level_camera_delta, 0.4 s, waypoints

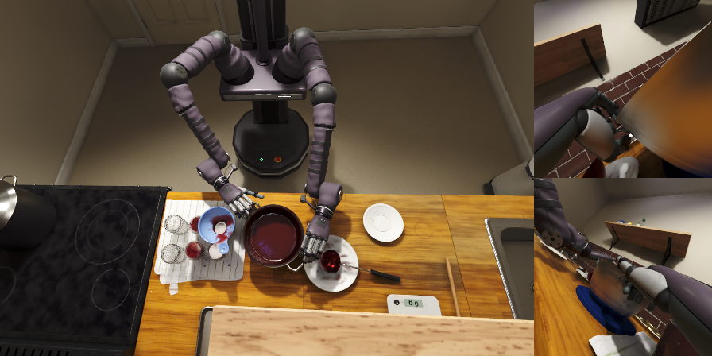R -127 962 268, 52 62 -59, 46 -78 -42, 0, tips 70 109 89, 22 77 118, 5 76 125, -13 77 120, -31 66 102. L 63 930 103, -37 55 -75, 21 84 51, 13, tips 10 -34 137, 20 -48 138, 3 -76 140, -13 -62 136, -27 -65 121. Camera 1003, -6 92 39, 100 7 0

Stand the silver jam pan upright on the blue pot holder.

R507496504501502494501t500500500i500502500m499524504r500502500l500501500 L498497501500501500583t505542503i501446500m501475500r501469500l500470500
